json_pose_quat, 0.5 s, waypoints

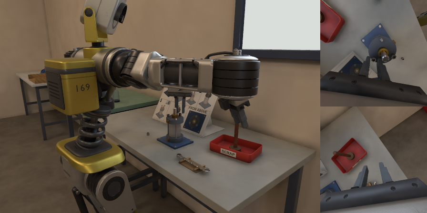R 361 -378 199, 37 -18 -91, -45 -89 0, 32. L 433 -22 154, 0 0 -100, -55 83 0, 20. Base. Camera -364 -765 473, 64 72 -26, 74 -67 -2
{"right": {"position": [0.361, -0.378, 0.199], "rotation": [0.046, 0.952, -0.225, 0.204], "gripper": 0.032}, "left": {"position": [0.433, -0.022, 0.154], "rotation": [0.000, 0.289, -0.957, -0.002], "gripper": 0.020}, "base": [0.000, 0.000, 0.000]}

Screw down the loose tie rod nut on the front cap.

{"left": {"position": [0.432, -0.022, 0.154], "rotation": [0.000, 0.765, -0.644, -0.001]}}
